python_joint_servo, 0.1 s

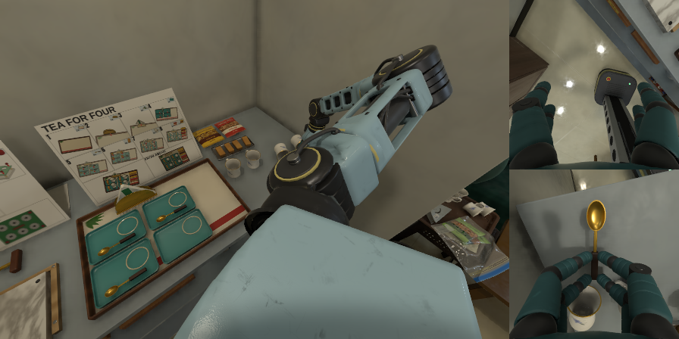R joints 57 123 -106 85 116 -50 -99, 97 -684 845, -1 -1 -100, 64 77 -1, 6, tips 18 -10 131, 19 12 131, -19 11 131, -19 -11 131. L joints 58 88 -44 130 -82 101 -35, 346 330 1032, 0 0 -100, 22 -98 0, 112, tips 19 66 131, 19 -66 131, -19 -66 131, -19 66 131. Torso joints 702. Base. Head -67 49. Camera 81 -73 1399, 26 -60 -75, -92 -40 0
right.servo_j([1.001, 2.138, -1.844, 1.489, 2.020, -0.878, -1.733])
right.gripper.move(0.006)
right.move_thumb(0.018, -0.010, 0.131)
right.move_index(0.019, 0.012, 0.131)
right.move_middle(-0.019, 0.011, 0.131)
right.move_ring(-0.019, -0.011, 0.131)
left.servo_j([1.005, 1.539, -0.775, 2.266, -1.434, 1.756, -0.615])
left.gripper.move(0.112)
left.move_thumb(0.019, 0.066, 0.131)
left.move_index(0.019, -0.066, 0.131)
left.move_middle(-0.019, -0.066, 0.131)
left.move_ring(-0.019, 0.066, 0.131)
torso.move(0.702)
base.move(0.000, 0.000, 0.000)
head.move(-1.162, 0.852)

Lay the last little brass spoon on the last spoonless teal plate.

right.servo_j([0.878, 2.197, -1.728, 1.754, 1.932, -0.817, -1.328])
right.gripper.move(0.000)
right.move_thumb(0.018, -0.006, 0.130)
right.move_index(0.019, 0.005, 0.129)
right.move_middle(-0.019, 0.005, 0.129)
right.move_ring(-0.019, -0.006, 0.129)
left.servo_j([1.005, 1.540, -0.775, 2.266, -1.433, 1.755, -0.615])
